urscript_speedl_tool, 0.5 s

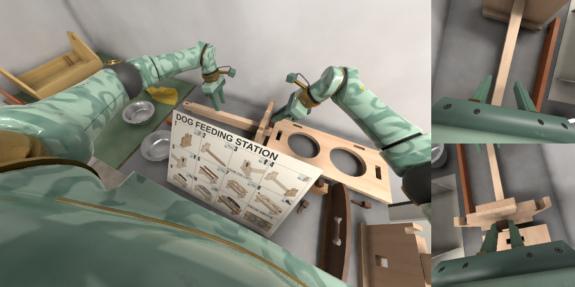R 237 424 392, -42 88 21, 45 0 89, 23. L 20 460 505, 28 95 -17, -46 -2 -89, 48. Base. Camera 574, 0 84 54, 100 0 0

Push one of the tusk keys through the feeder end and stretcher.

speedl(in_tool([-0.005, -0.002, 0.033, 0.01, 0.02, 0.00]), a=5) # right
rq_move(255) # right
speedl(in_tool([0.000, 0.000, 0.000, 0.00, 0.00, 0.00]), a=5) # left
rq_move(144) # left
set_base([0.000, 0.000, 0.000])
